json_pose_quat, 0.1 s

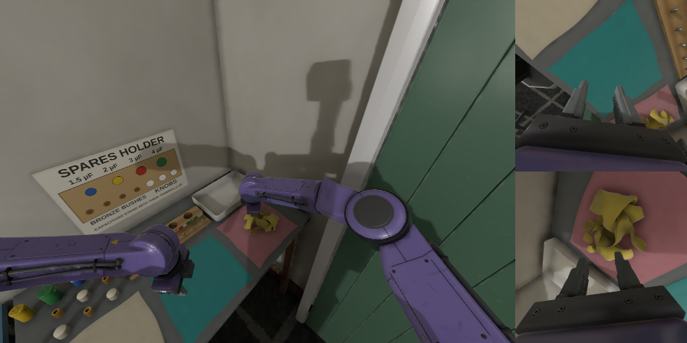R 665 13 906, 44 0 -90, -90 0 -44, 45. L 376 201 931, 17 0 -99, 99 -1 17, 44. Base. Head 0 36. Camera 138 0 1472, 81 0 -59, 0 -100 0
{"right": {"position": [0.665, 0.013, 0.906], "rotation": [0.158, -0.688, 0.691, -0.159], "gripper": 0.045}, "left": {"position": [0.376, 0.201, 0.931], "rotation": [0.058, 0.707, 0.703, 0.061], "gripper": 0.044}, "base": [0.000, 0.000, 0.000], "head": [0.000, 0.629]}

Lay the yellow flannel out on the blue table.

{"right": {"position": [0.665, 0.012, 0.904], "rotation": [0.158, -0.687, 0.691, -0.158]}}
